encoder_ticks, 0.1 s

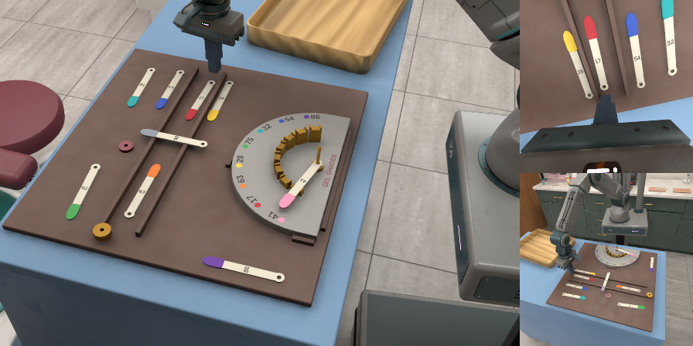R joints 25 49 5 80 -5 52 -90, 623 -222 924, -1 0 -100, 95 -31 -1, 0. Torso joints 564. Camera 401 771 1657, 9 -69 -71, -99 -14 2
2329,2604,2107,2958,1993,2639,1021,0,564

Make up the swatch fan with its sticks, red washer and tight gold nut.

2329,2611,2105,2959,1992,2630,1023,0,564
